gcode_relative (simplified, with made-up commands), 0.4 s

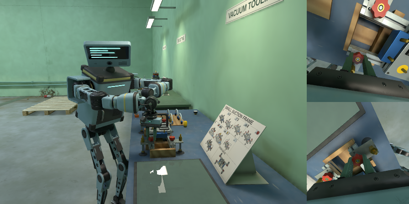R 643 -179 97, 0 -1 -100, -92 -38 0, 28. L 401 73 97, 0 1 -100, 79 -62 0, 28. Base. Camera 1322 -985 529, -62 76 -20, 77 63 -1

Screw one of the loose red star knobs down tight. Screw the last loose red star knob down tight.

T1 G91 G1 X0.0 Y-0.1 Z0.0 A0.5 B-0.2 C-26.1 S0.0
T2 G91 G1 X0.0 Y-0.1 Z0.0 A0.2 B0.5 C-29.4 S0.0
